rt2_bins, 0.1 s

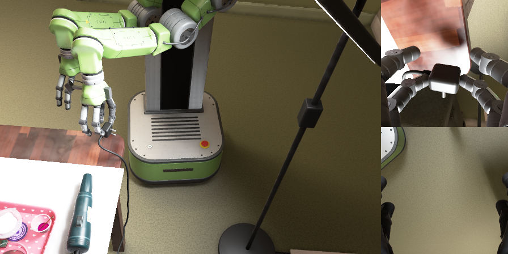R 256 -371 723, 19 4 -98, 81 -58 13, 126, tips 18 -74 147, 18 74 147, -18 74 147, -18 -74 147. L 466 -282 795, 31 4 -95, -87 41 -26, 56, tips 18 36 147, 18 -36 147, -18 -25 146, -18 25 146. Camera 1229 -159 1712, -63 12 -77, 10 99 7

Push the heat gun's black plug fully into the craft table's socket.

0 128 128 128 128 128 128 0 128 128 128 128 128 128 128 128 128 128 128 128 130 133 130 132 122 120 142 128 128 128 128 128 128 128 128 128 128 128 128
